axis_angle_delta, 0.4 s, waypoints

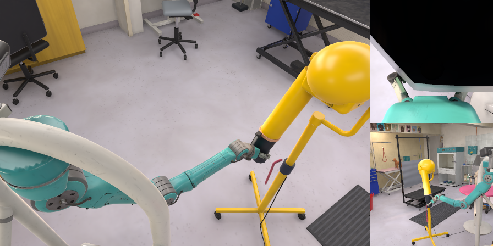R 894 -621 771, 54 -58 -61, -59 -78 20, 90. Camera 62 -362 1819, 66 12 -74, 21 -98 3

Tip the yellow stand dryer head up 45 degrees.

position: -6.5 6.7 5.1; rotation: 0.75 0.66 0.01 7.8; gripper: 8.1
